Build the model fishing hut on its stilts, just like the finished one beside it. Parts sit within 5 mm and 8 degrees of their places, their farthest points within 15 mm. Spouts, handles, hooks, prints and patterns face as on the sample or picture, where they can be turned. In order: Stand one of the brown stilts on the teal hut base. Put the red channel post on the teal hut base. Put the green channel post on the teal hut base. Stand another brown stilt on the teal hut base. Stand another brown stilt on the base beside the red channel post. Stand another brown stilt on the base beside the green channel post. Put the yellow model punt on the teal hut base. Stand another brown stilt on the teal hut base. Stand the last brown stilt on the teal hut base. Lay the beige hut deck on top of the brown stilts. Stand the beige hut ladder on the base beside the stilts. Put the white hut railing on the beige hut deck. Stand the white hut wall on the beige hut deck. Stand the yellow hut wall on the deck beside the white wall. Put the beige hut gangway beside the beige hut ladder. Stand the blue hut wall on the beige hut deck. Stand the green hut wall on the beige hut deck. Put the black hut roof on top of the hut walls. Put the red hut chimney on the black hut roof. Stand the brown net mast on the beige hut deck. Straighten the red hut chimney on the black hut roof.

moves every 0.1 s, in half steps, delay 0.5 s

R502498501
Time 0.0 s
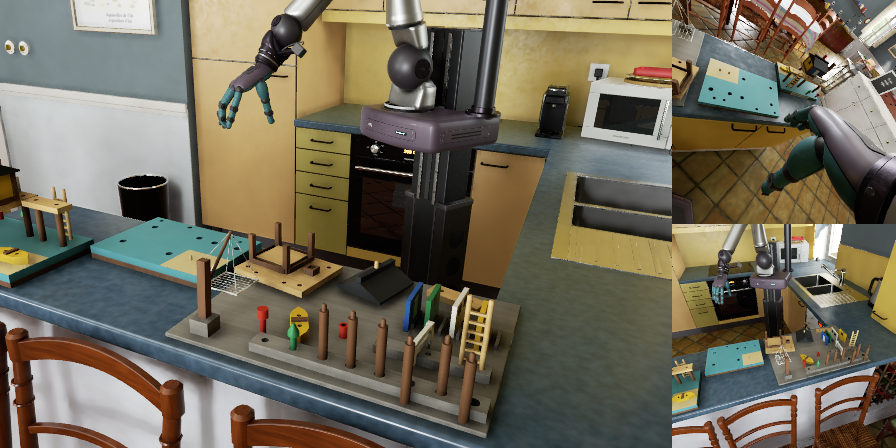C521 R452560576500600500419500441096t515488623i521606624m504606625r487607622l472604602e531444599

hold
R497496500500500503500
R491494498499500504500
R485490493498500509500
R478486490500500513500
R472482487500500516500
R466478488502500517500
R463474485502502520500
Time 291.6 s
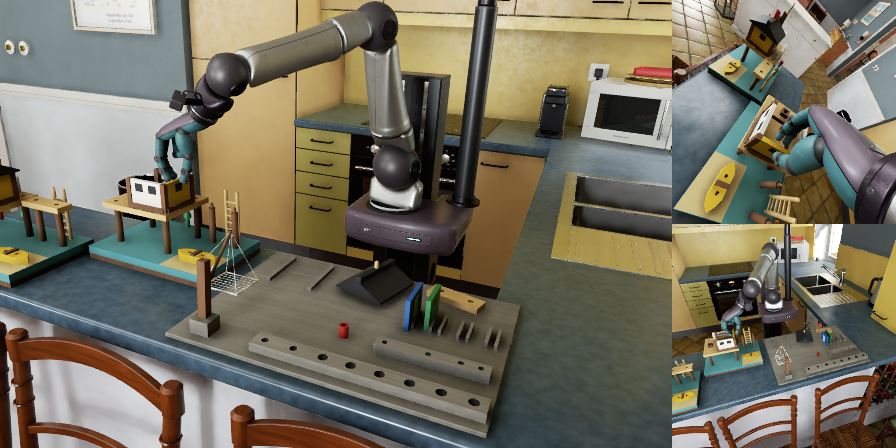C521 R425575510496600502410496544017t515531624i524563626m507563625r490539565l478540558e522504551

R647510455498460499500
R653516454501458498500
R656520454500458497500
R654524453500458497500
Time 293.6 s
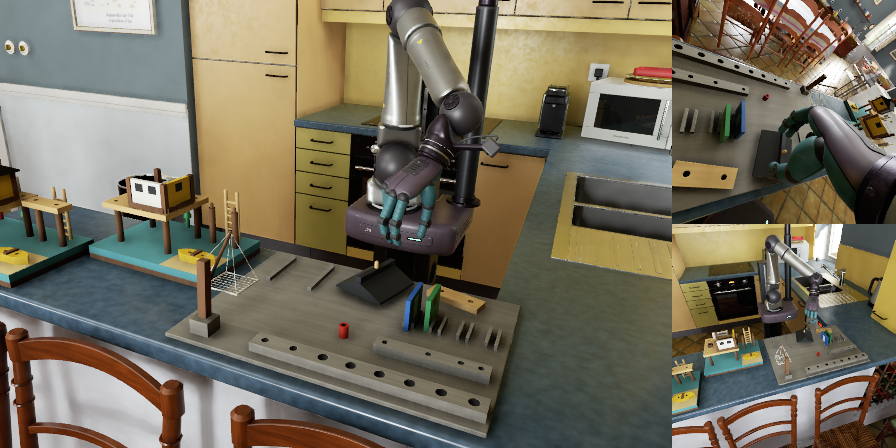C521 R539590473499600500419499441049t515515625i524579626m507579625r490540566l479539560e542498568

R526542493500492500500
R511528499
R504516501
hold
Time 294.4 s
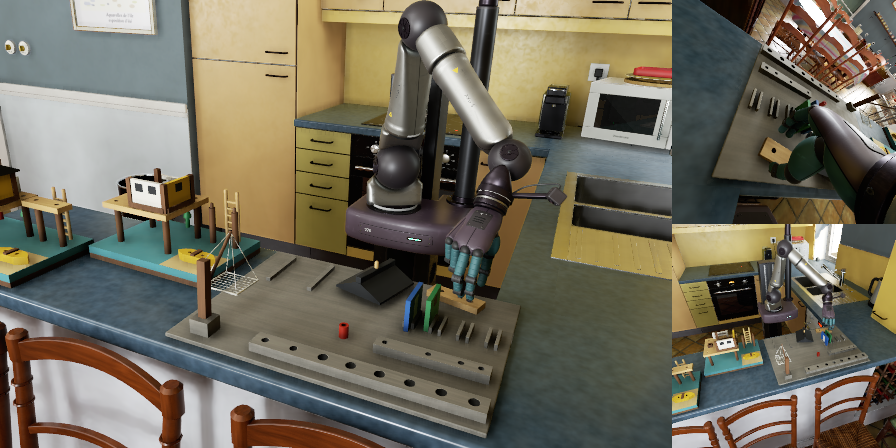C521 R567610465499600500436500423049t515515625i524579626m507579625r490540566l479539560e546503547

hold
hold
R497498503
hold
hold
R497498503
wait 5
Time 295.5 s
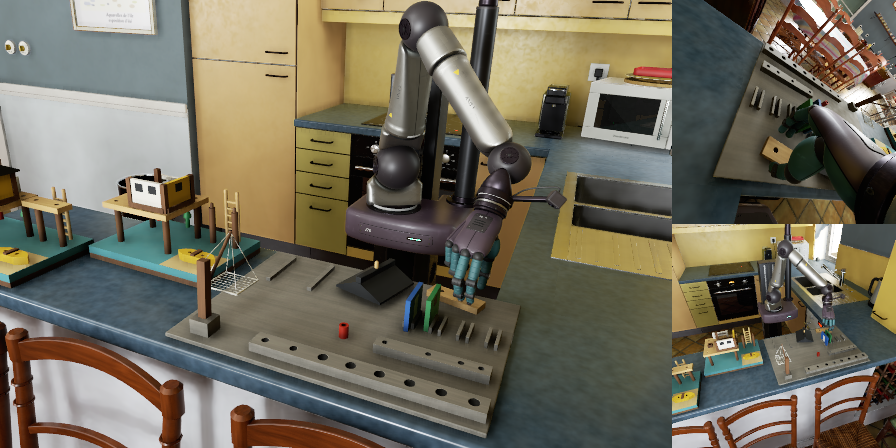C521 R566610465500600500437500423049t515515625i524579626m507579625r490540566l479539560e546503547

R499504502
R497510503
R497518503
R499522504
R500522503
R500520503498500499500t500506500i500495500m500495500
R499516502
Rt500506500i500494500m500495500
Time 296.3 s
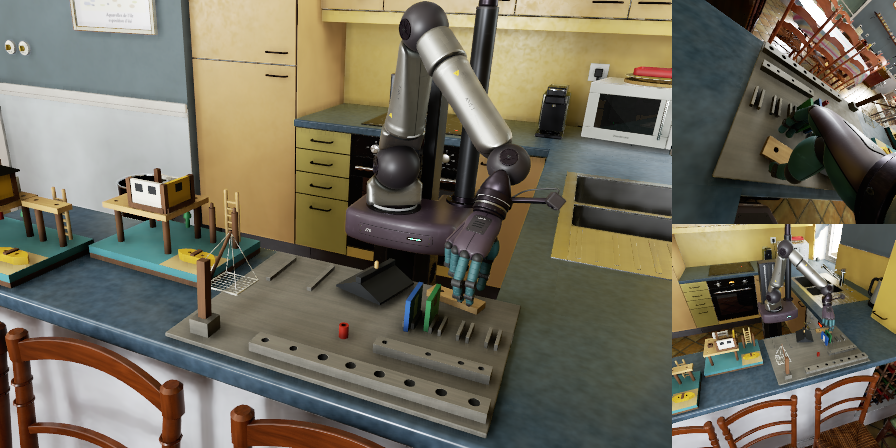C521 R566612465500600500436500423049t515515625i524579626m507579625r490540566l479539560e547503546

R497504503t500505500i500494500m500495500
Rt500504500i500494500m500495500
Rt500505500i500494500m500495500
Rt500502500i500493500m500495500
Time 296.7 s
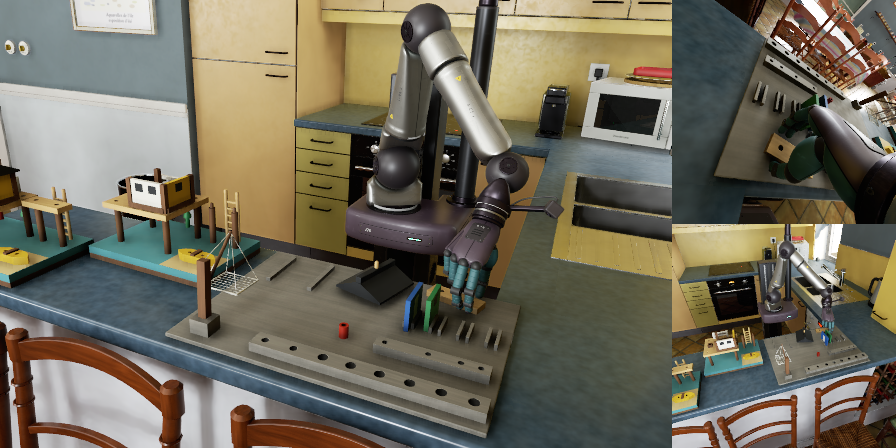C521 R566616465500600500437500423042t515519625i524575626m507576625r490540566l479539560e547504544

Ri500498499m500499500
Rt500507498i499496498m500498499r500500499l500500499
Rt501513497i499495498m499497498r500500497l501500497
Rt501515497i499494499m499496499
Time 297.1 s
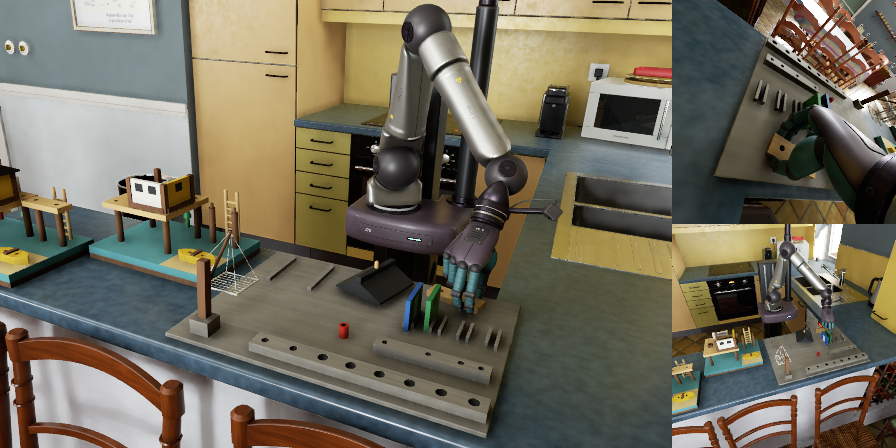C521 R566616465500600500437500423034t515521625i524570626m507571625r490540566l479539560e548504544

R499500502m500496499r500500497l501501497
Ri499493499m500495499r500500497l501501497
Rr500500497
Rr500500497l500500498
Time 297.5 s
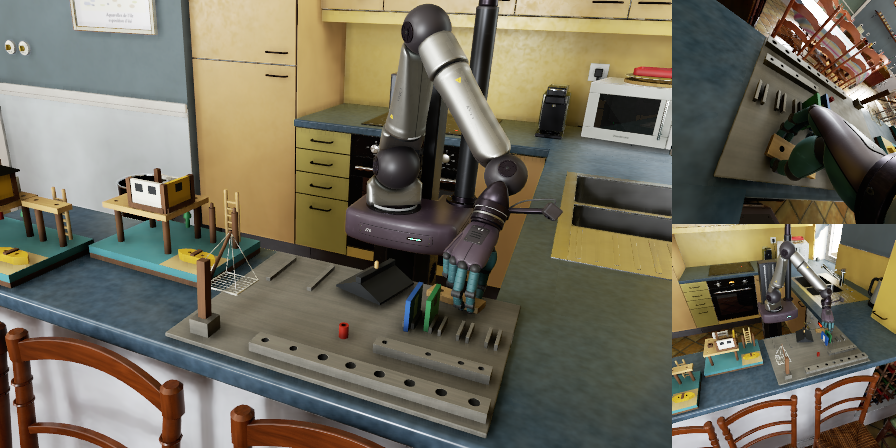C521 R566616465500600500436500423032t515522625i524568625m507569625r490540566l479539559e548504544

R499494502m500495498r500500497l500500498
R499486502
R497468503r500501498l500501498
R495450503
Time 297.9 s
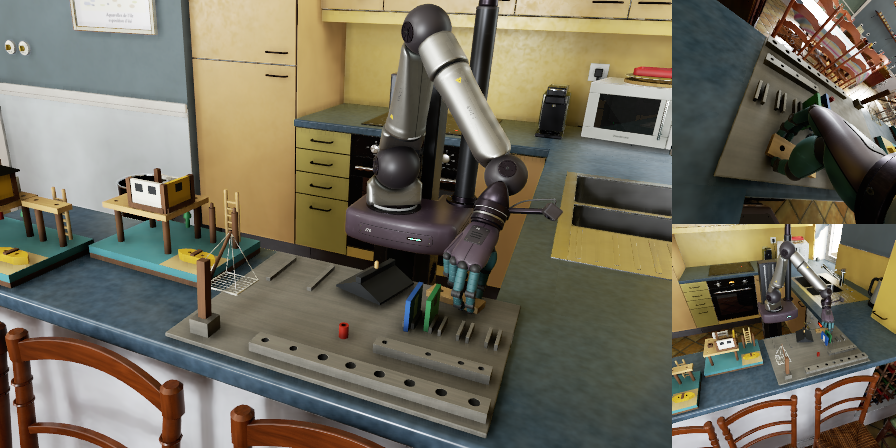C521 R566616465500600500437500423031t515523624i524568626m506569625r490540562l479540555e548504544

R478434505
R454424509500498500500i499493498r499501499l500501499
R422420517500496500500
R396420524500494500500
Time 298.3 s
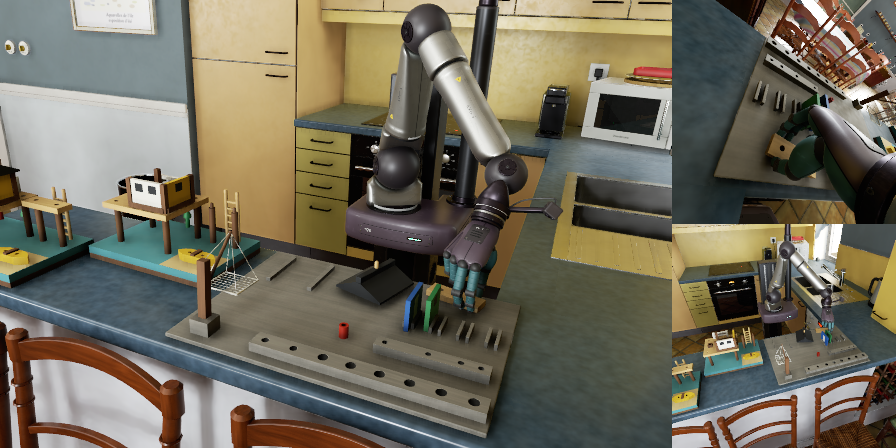C521 R566615465500600500437500423031t515523624i524568626m507569625r491540558l479540553e547504545

R374424531500494500500r500501499
R362430537500494500500
R352438542500492500500
R348446547500492500500
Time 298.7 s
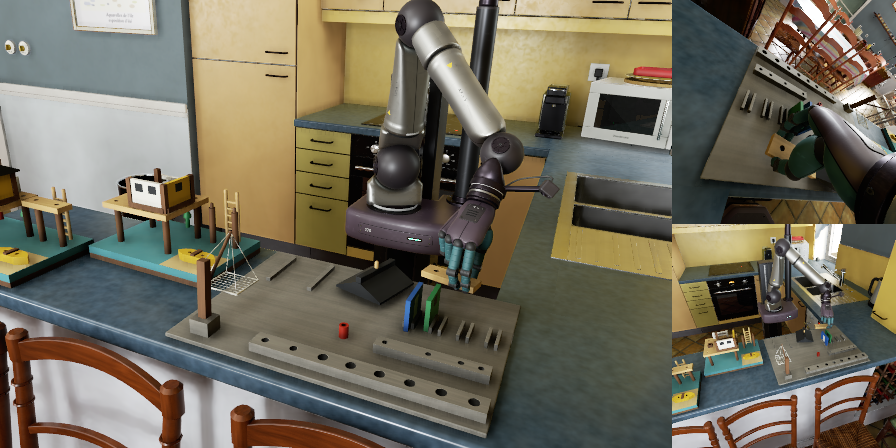C521 R562605465500600500437500422031t515523624i524568626m507569625r490541557l479541551e545501551

R346452553499490502500
R345456557499490502500
R346462560500490503500
R346466566500492503500
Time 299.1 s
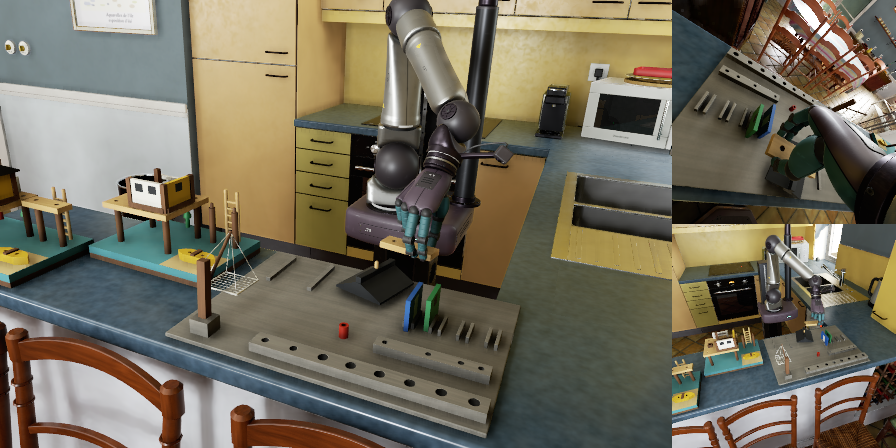C521 R541592470500600500440500420031t515523624i524568625m507569625r490542556l478541551e541498569

R346472568500492503500
R350476574499490502500
R352482578500490500500
R353486582500490500500
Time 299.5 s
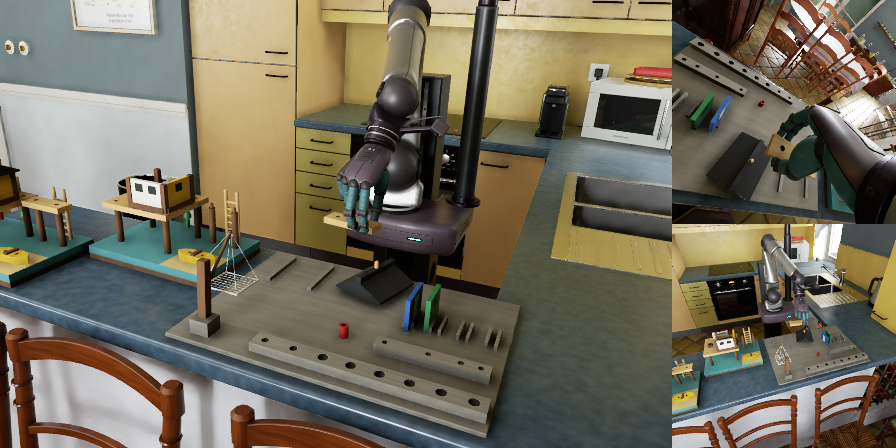C521 R512583480500600500445500417031t515523624i524568625m507569625r490542556l478541551e544498584

R358494583502490501500
R366502582500490503500
R384512576500492503500
R403522565500494503500
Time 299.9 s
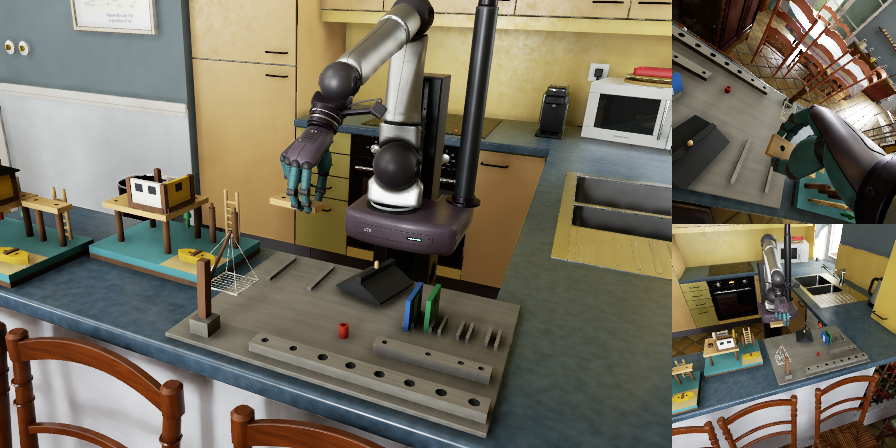C521 R486579492500600500448500414031t515523624i524568625m507569625r490542556l478541551e545498585

R427528552
R450534536500496500500
R471530523
R487524513
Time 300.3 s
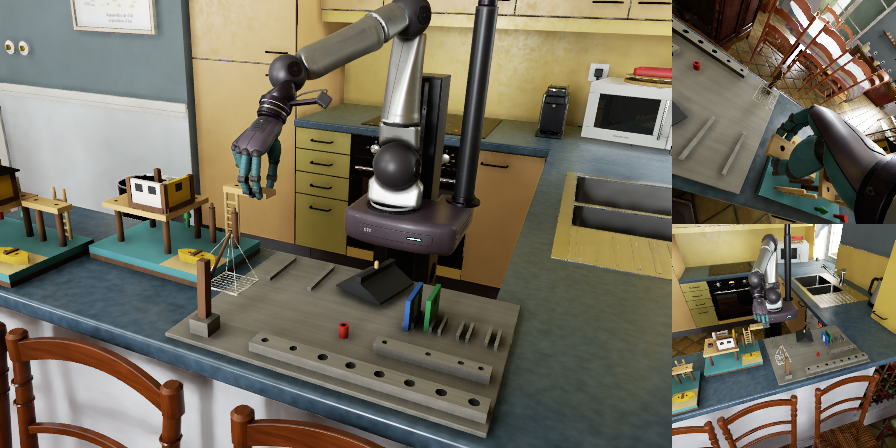C521 R466579504500600500452500412031t515523624i524568625m507569625r490542556l478541551e543497580

R496514505
hold
hold
hold
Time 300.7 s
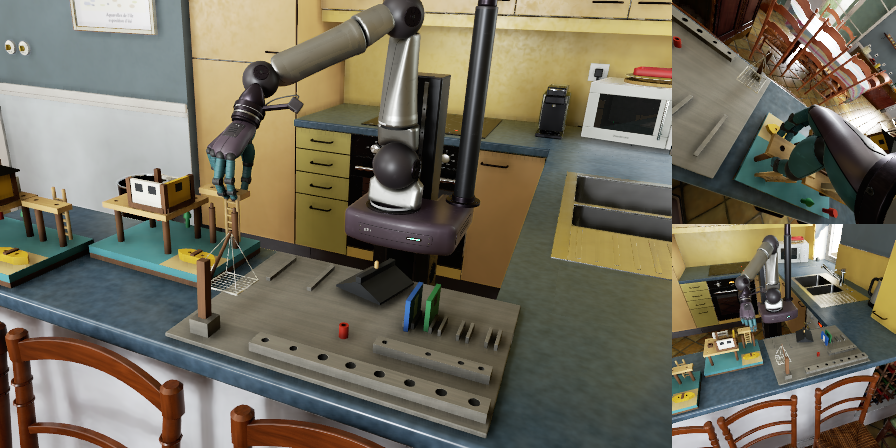C521 R453584512500600500455500411031t515523624i524568625m507569625r490542556l478541551e537498569

hold
hold
hold
Rt502513497r500501499
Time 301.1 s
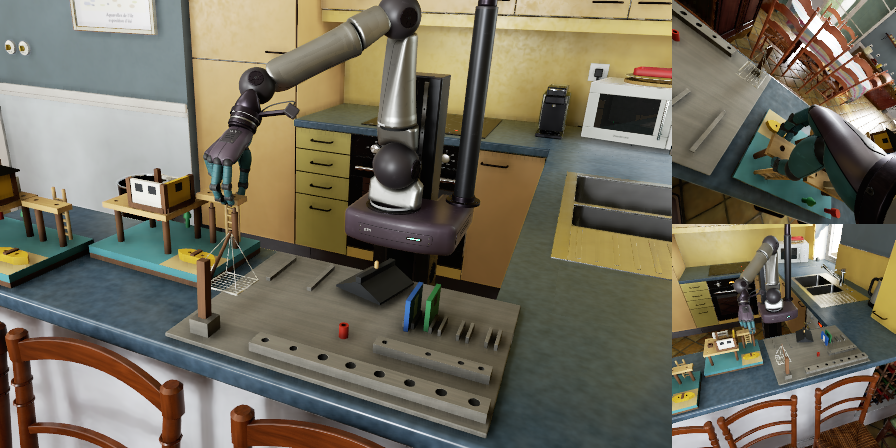C521 R452586513500600500455500411031t515523624i524568625m507569625r490542556l478541551e536498568

R502500501
hold
hold
R502498501
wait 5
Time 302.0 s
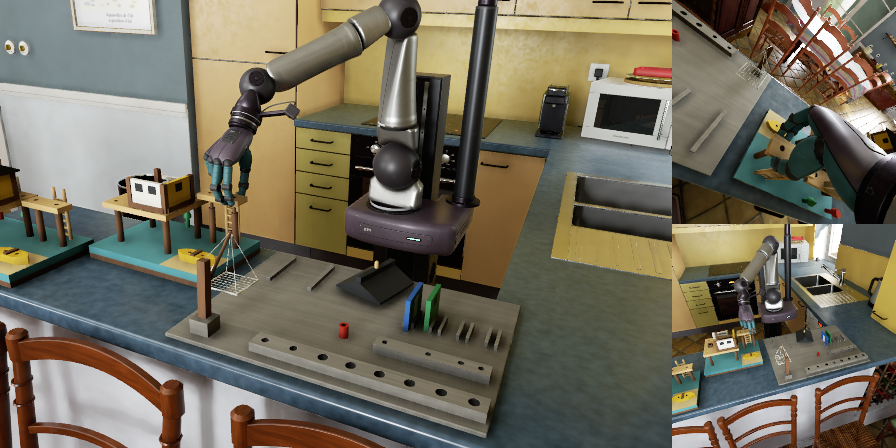C521 R453586513500600500455500411031t515523624i524569625m507569625r490543556l478541551e536498568

hold
R500502500
R501506498499502502500
R503510497497504503500
R504510498
R503512500
R502514501
R500514503
R500512503
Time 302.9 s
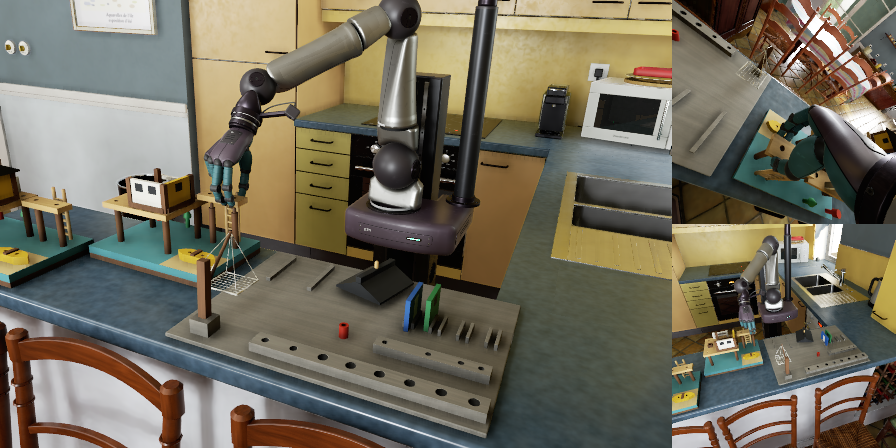C521 R453587512500600500455500411031t515523624i524569625m507569625r490543556l478541551e536498568

R500512503
R502514501
R502514501
hold
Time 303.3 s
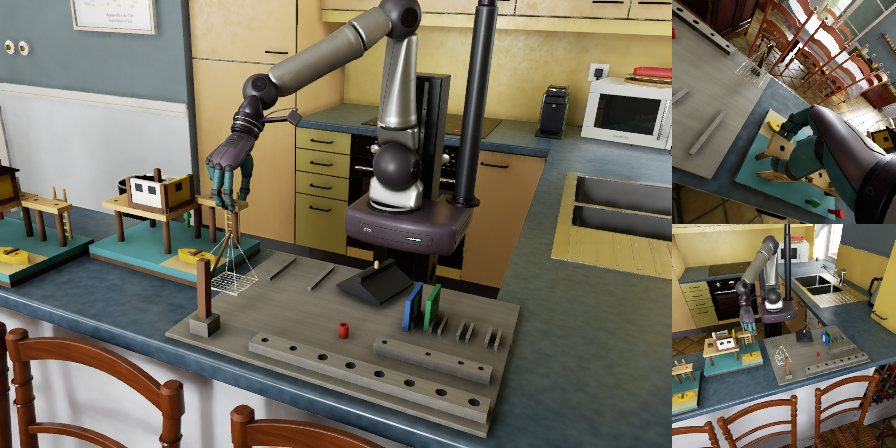C521 R453590512499600499454499411031t515523624i524569625m507569625r490543556l478541551e536498568

R502506501
hold
hold
R499502502
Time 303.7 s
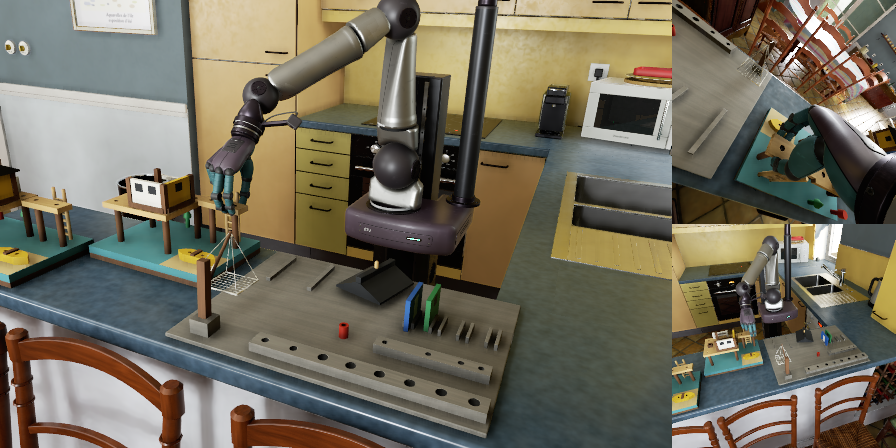C521 R453592512499600499454498411031t515523624i524569625m507569625r490543556l478541551e535498567

R499500502t501509498i500495499m500496499
R500498503t500503500i500498500m500499500
Rt500499500i500501500m500501500
Rt500497500i500503500m500503500
Rt500495500i500505500m500505500
Rt500495500i500508500m500506500r500498504l500500503
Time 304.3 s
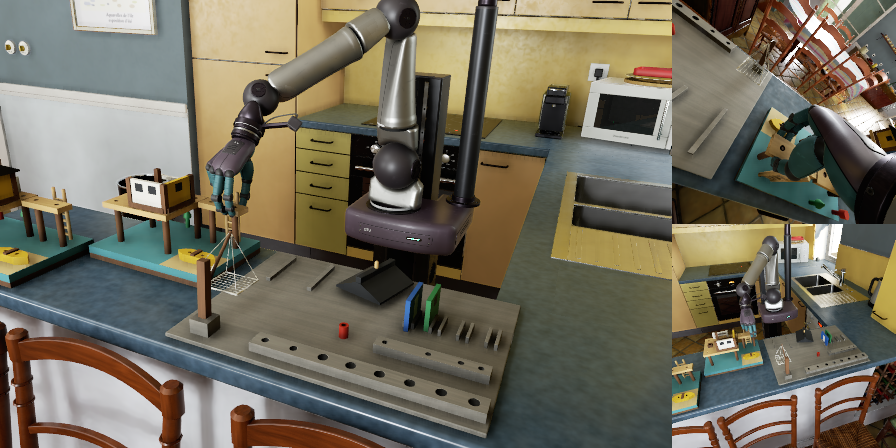C521 R453592512499600499453498411031t515523624i524569625m507569625r490543556l478541551e535498567

Rt500497500i500505500r500499504l500499503
Rr500498507l501498506
Rl500499504
R500498500r500500504l500500503
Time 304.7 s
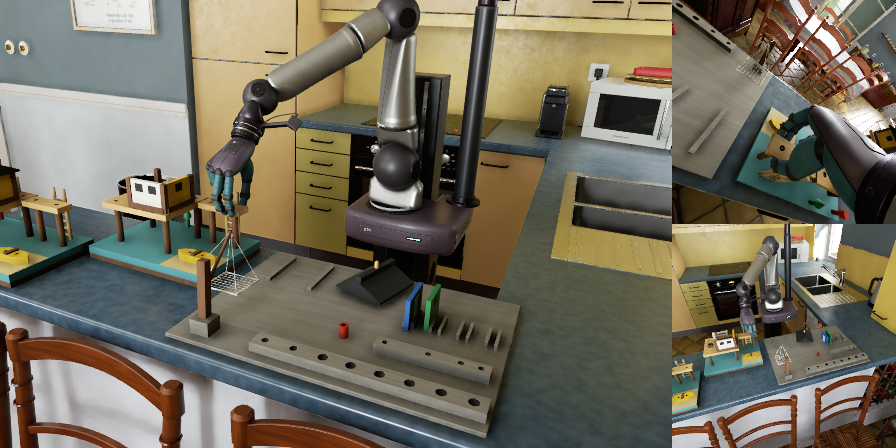C521 R453592512499600499454499411034t515521624i524570626m507571625r490543556l478541551e535498567

R500496500r500500502l500500502
R500486500r500500502
R502476501
R508464494500506500500r500500502l500500501
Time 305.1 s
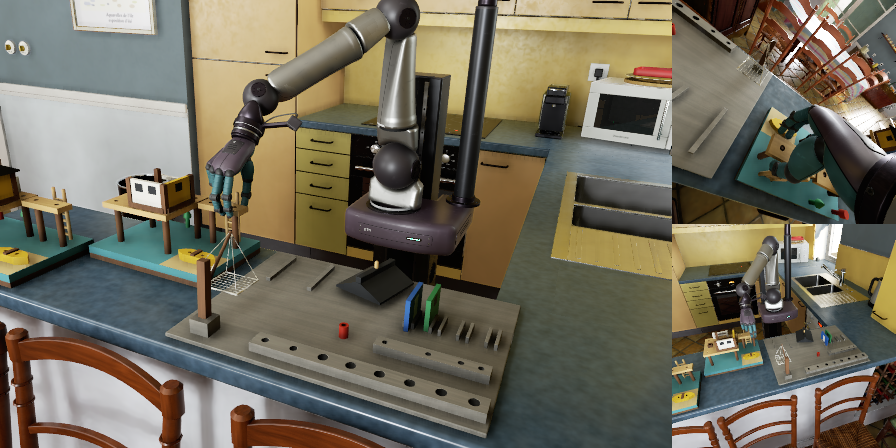C521 R453592512499600499454499411045t515517624i524577626m507577625r490541560l478540554e535498567

R518458481501512498500t500506500i500493500m500494500l500499501
R537458461501522498500t500512500i500487500m500488500
R555464442503532497500t500512500m500488500
R568474429503538497500t500506500m500495500
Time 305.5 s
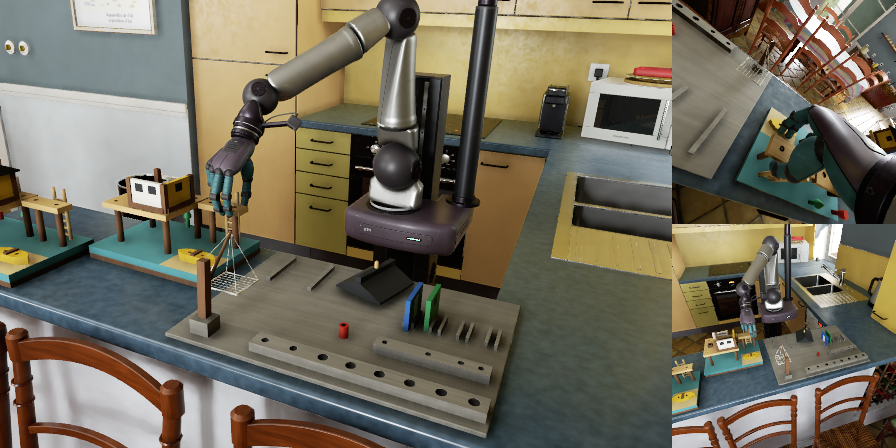C521 R453591512499600499454499411045t515517624i524577626m507577625r490541564l478540558e535498567

R573482426503542497500t500503500m500497500
R575488424501544498500t500501499i499498499r500500499
R577492424501546498500t501506498i499496499m499496499r500500498l501501499
R582494422501548498500t500501500i500499500m500499500r499500500l501500500
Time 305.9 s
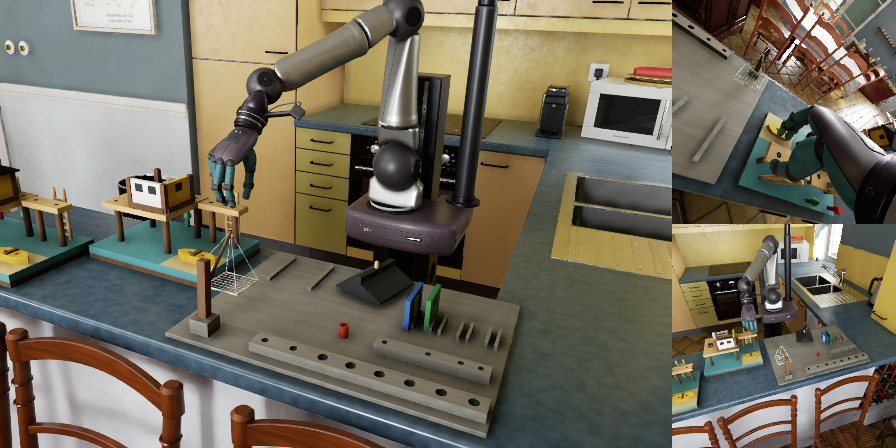C521 R455585509499600500448499414034t515522624i524571626m507571625r490541566l478539559e539498571

R591500420503554497500t500504499i500498499m500498499r500500499l501500499
R602504416502558494500t500507499i500497499m500497499r500500497l500500497
R611508415501562496500t500499501i500502501m500501501r500500501l500500501
R615512416501562496500i500503501m500502501
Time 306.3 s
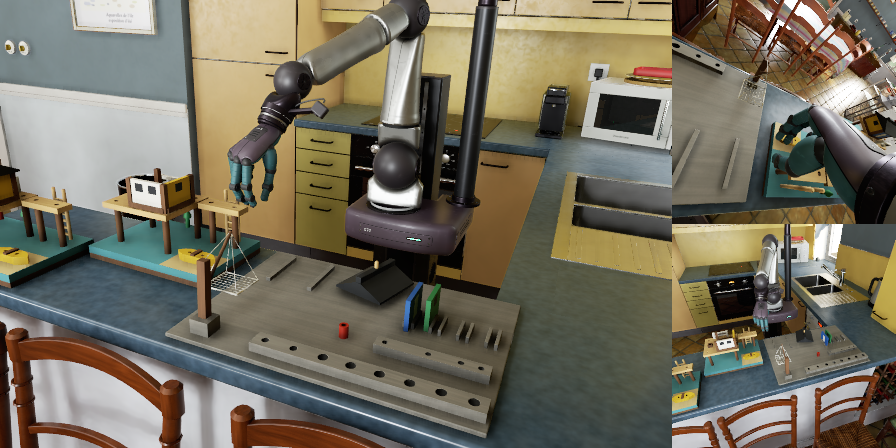C521 R469582495502600502428503431019t515529624i524563625m507564625r490541566l478539559e542497576

R618516418501562496500r500500502l500500502
R621518421501562493500
R625524426501562493500
R626528430498562493500
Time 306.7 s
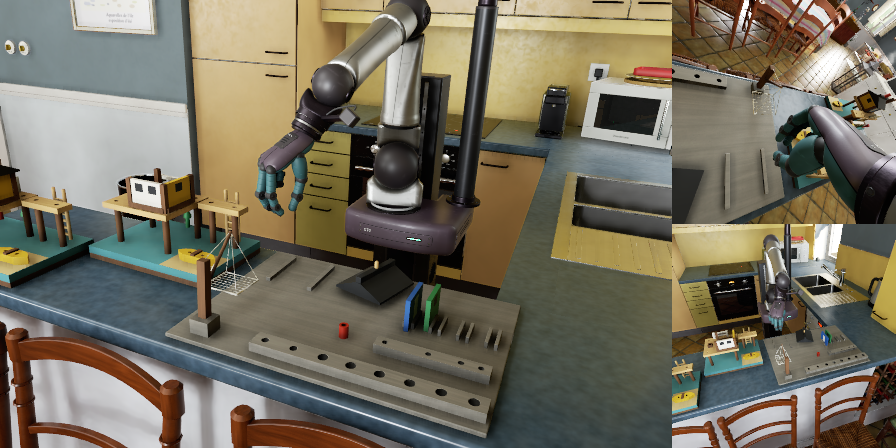C521 R485582481505600503411506456010t515535623i523560624m506561624r490540564l479539557e541498569

R623532438498558493500
R617536445498554493500
R603538455499546494500
R586540464498540496500
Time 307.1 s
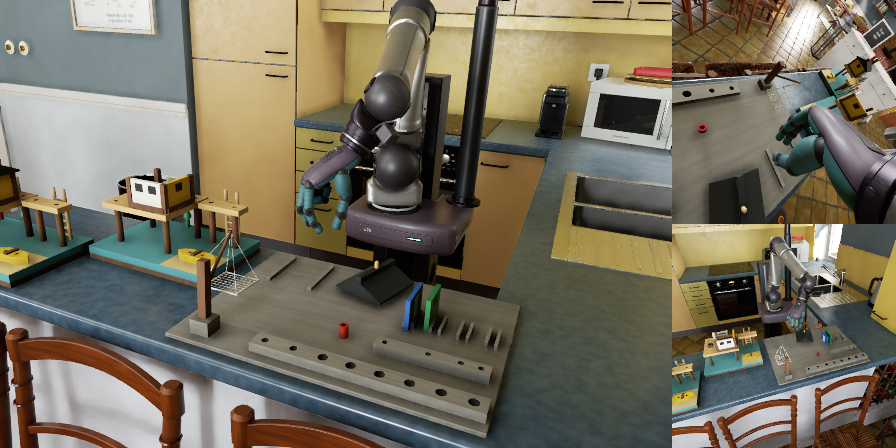C521 R506584467508600501401508490017t515531625i523563625m506564625r490540566l479539559e544501552

R561540475498530496500
R541536484500520497500
R522528492500510497500
R510518498
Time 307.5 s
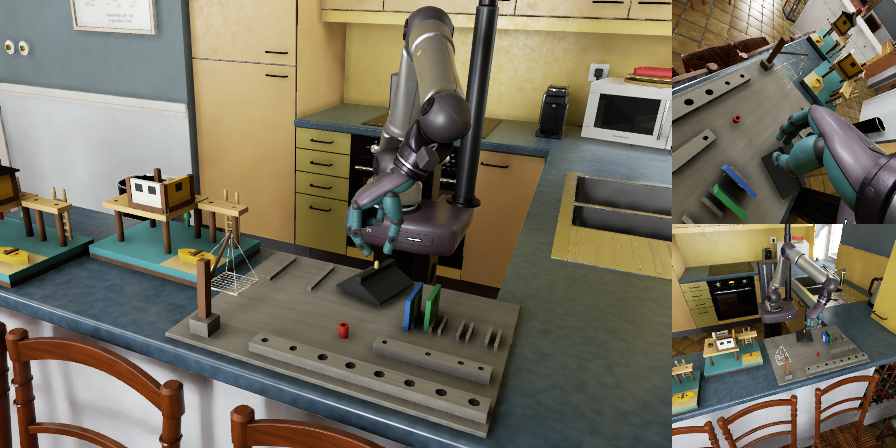C521 R524589457511599497403511520018t515531625i523563625m506564625r490540566l479539559e549506539

R502508501
hold
hold
hold
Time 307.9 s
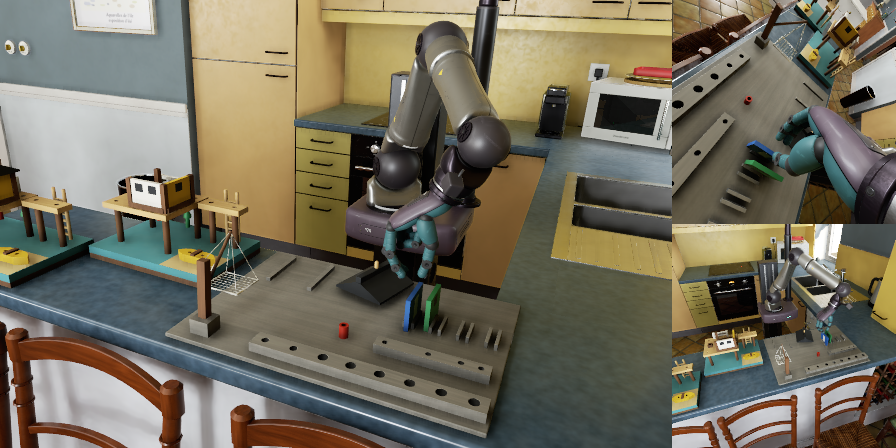C521 R537597451512599495409513540018t515531625i523563625m506564625r490540566l479539559e554513529

hold
hold
hold
hold
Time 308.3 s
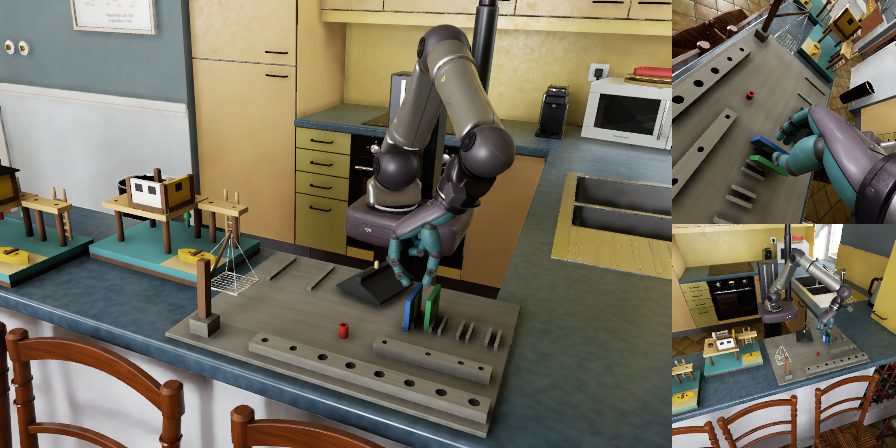C521 R538599451513599494410514540018t515531625i523563625m506564625r490540566l479539559e554513528

R499498504
hold
hold
R497498503
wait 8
R499504504
R499512504
R498520506500502500500
R498526506
R498528506
R499524504t500506500i500496500m500495500
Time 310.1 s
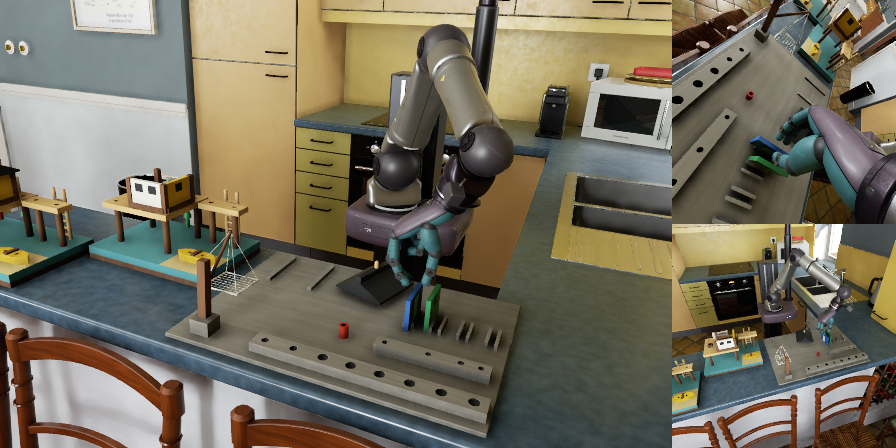C521 R538599451513599494410514540018t515531625i523563625m506564625r490540566l479539559e554513528

R499518504
R500510503t500506500i500495500m500495500
Rt500505500i500495500m500495500
Rt500505500i500495500m500495500
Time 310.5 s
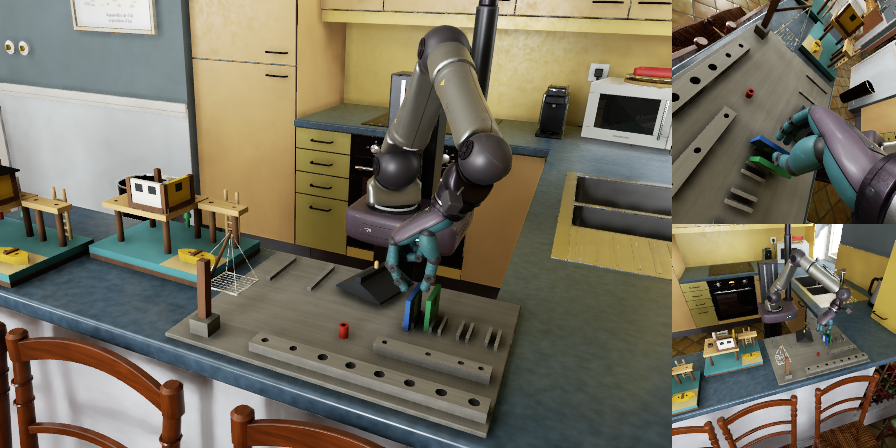C521 R537603451513599495410514541018t515531625i523563625m506564625r490540566l479539559e555514527

R499500502t500500499m500499500
Rt500506498i500499499m500498499
Rt501511496i499497498m499497498r500500497l500500498
Rt501515495i499496498m499495497l501500497
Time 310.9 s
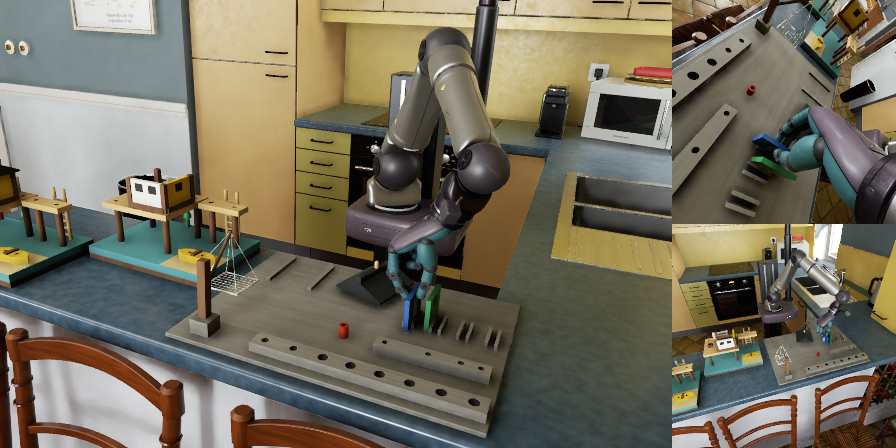C521 R537605452513599494410514541007t515536625i523559625m506559625r490540566l479539559e555514527

Rr500500497
Ri499494498m500494497r500500497l501501497
Rt502512496r500500497
Rr500500497l500500498
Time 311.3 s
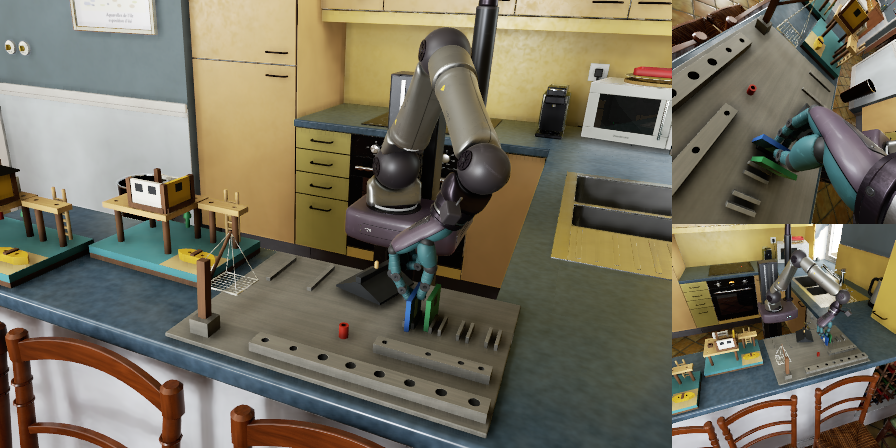C521 R538605451513599494410514541005t515536625i524556625m507557626r490540566l479539559e555515527

Rr500500497l500500498
hold
R499494504r500501497l500501498
R499484504
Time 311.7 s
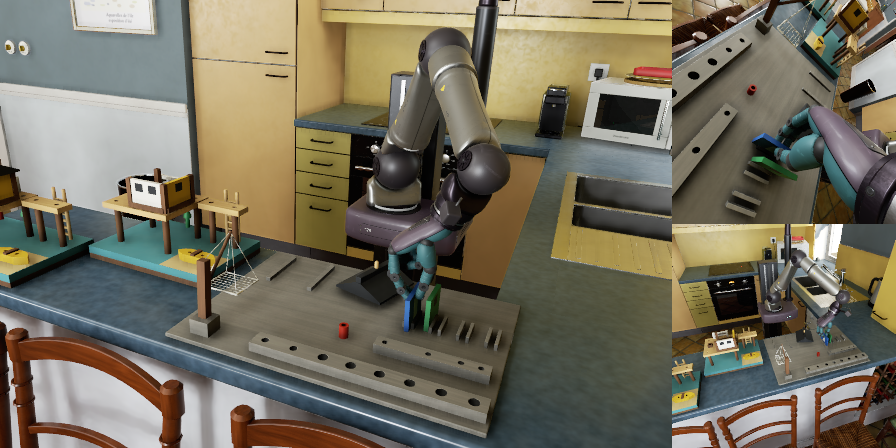C521 R537606451513599494410514541003t515538624i524557625m506557625r490540561l479540555e555515526

R493472505500498500500
R485456506499496502500r499501499l500501499
R467446512499490502500
R444440521499482502500
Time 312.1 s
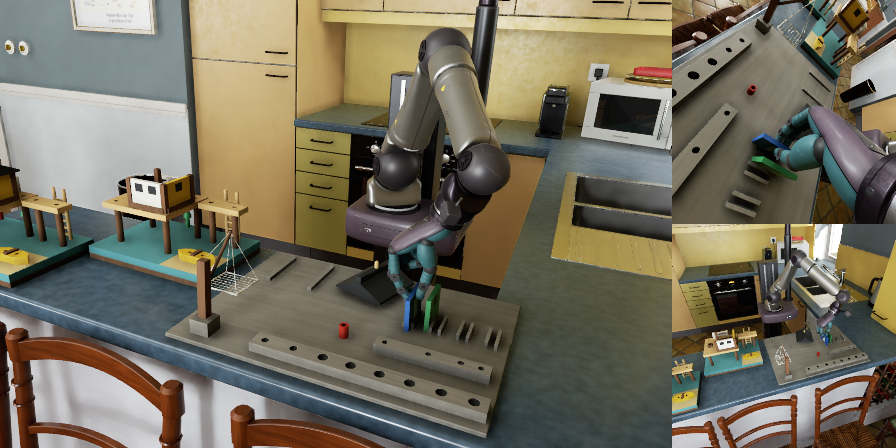C521 R537605451513599494410514541003t515538624i524557625m506557625r490540558l479540553e555515527

R417436533502472501500r500502499
R395434541500464503500
R378434548502460504500
R368434555501456506500
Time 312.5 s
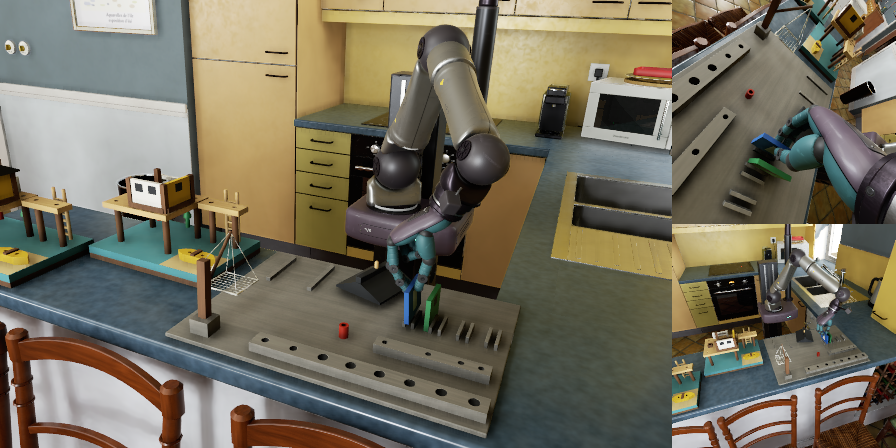C521 R535599452512599494409513539003t515538624i524557625m506557625r490542557l478541552e554512529

R361436563501452506500
R360438567501450506500
R361440573499450504500
R360442574499450504500
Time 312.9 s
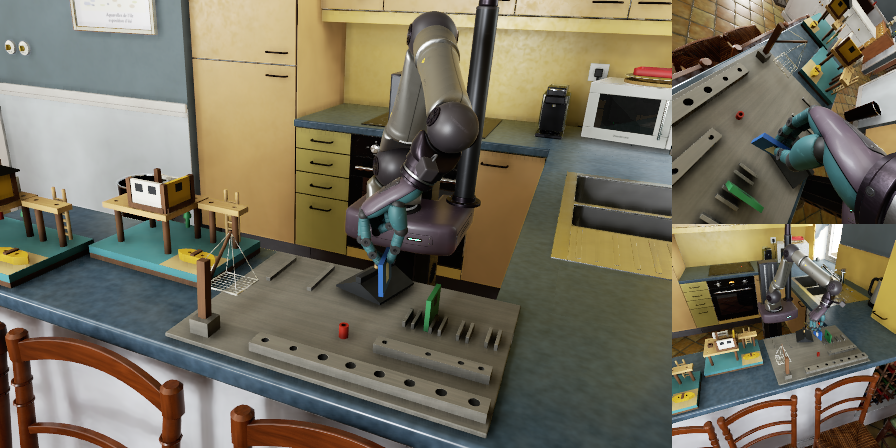C521 R520589458512599497403512521003t515538624i524557625m506557625r490543556l478542551e548506540

R362444578498448506500
R362446581499448507500
R365450586498448506500
R366452589498448506500
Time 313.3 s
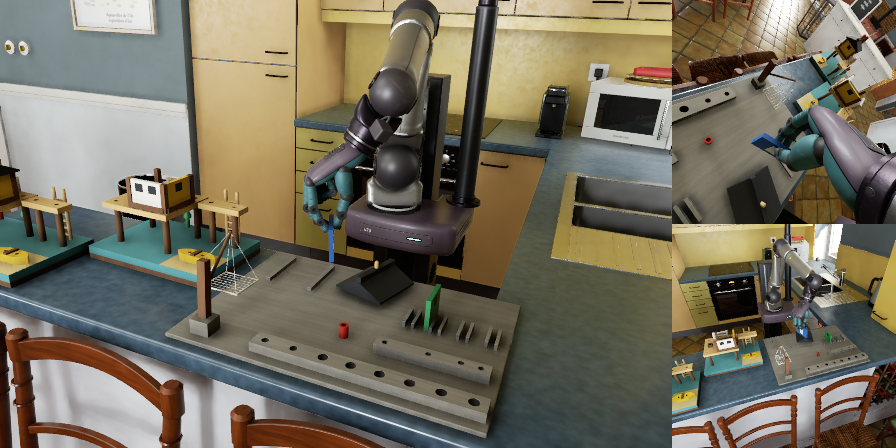C521 R496578468510600501401510493003t515538624i524557625m506557625r490543556l478542551e542500555

R367454593498448506500
R368456596498448506500
R370458600498446506500
R373462603496446505500
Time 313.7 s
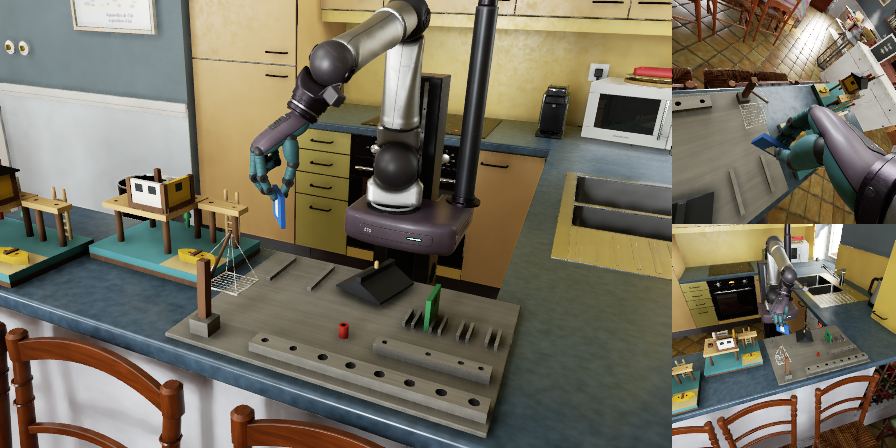C521 R475571480507600502406508468003t515538624i524557625m506557625r490543556l478542551e540498565

R378468602496448505500
R385474600495450506500
R400482591496454505500
R413492581496460505500
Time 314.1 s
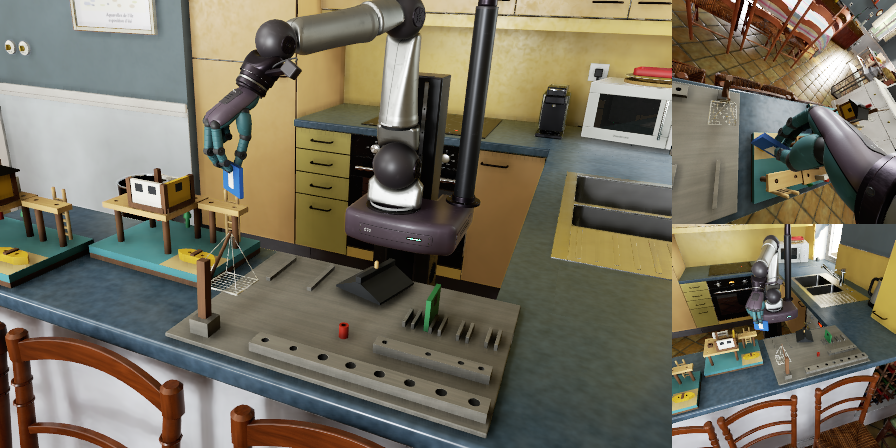C521 R450562497504600503422505438003t515538624i524557625m506557625r490543556l478542551e537498569

R434502565496468502500
R452512549496478502500
R472516531499486502500
R486514517
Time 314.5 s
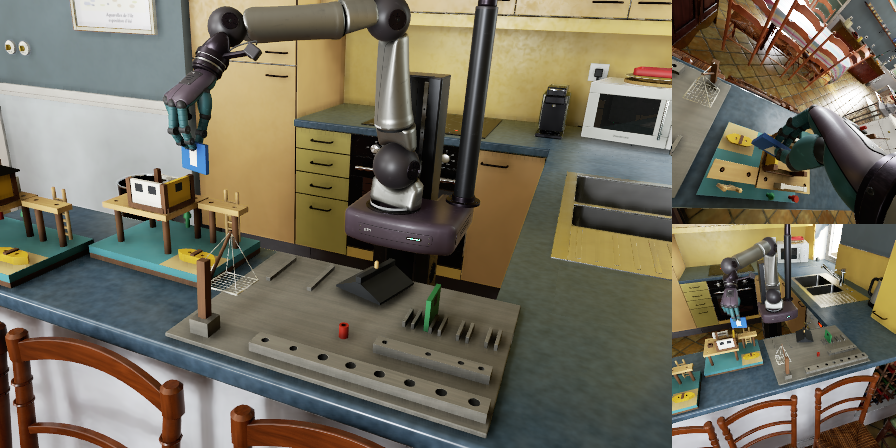C521 R430558514501600502443502418003t515538624i524557625m506557625r490543556l478542551e526500564

R497508507
R500504503
hold
hold
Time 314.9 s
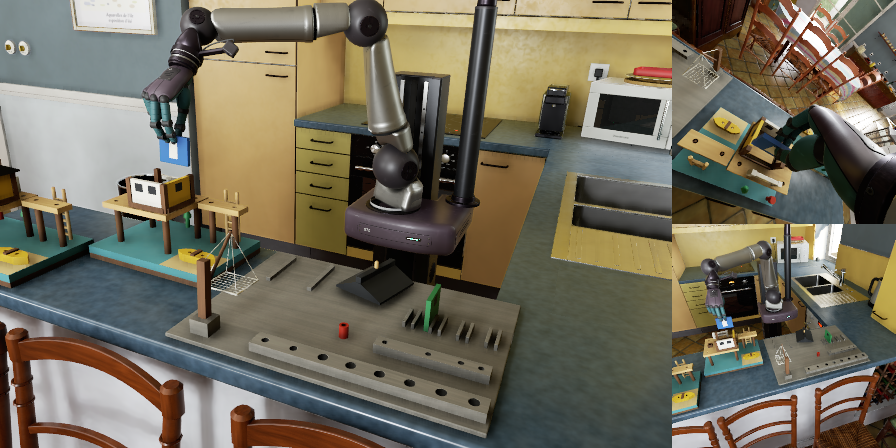C521 R420559523500600500456500410003t515538624i524557625m506557625r490543556l478542551e516503562

hold
hold
hold
hold
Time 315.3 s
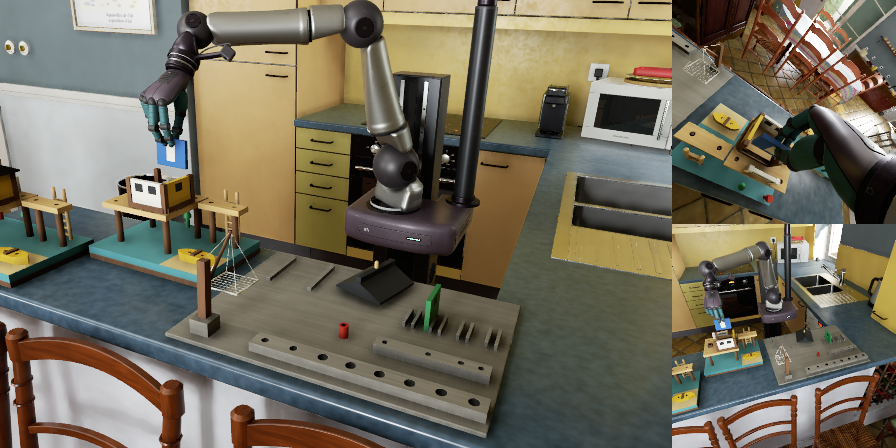C521 R419560523500600500457500410003t515538624i524557625m506557625r490543556l478542551e515503562

R504498501
hold
hold
hold
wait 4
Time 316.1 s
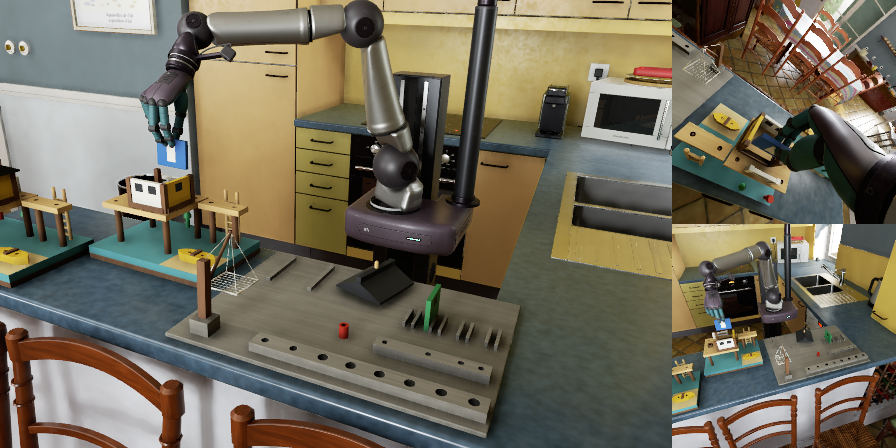C521 R420560523500600500457500410003t515538624i524557625m506557625r490543556l478542551e516503562

R502502501501498498500
R500506500507498495500
R497510500509498495500
R496512499
R498512499505500497500
R502512501
R502512501
R502512501
R502514501
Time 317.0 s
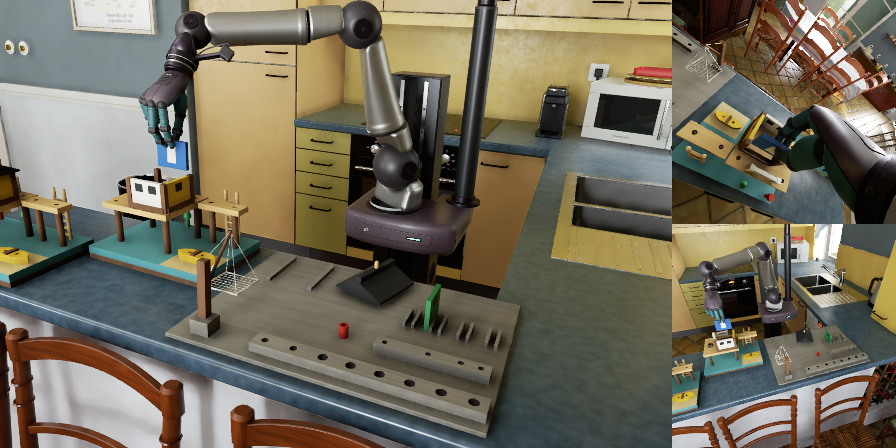C521 R419562523502600504458504409003t515538624i524557625m506557625r490543556l478542551e514504561

R503516503
R503514503
R503512503
R502512501
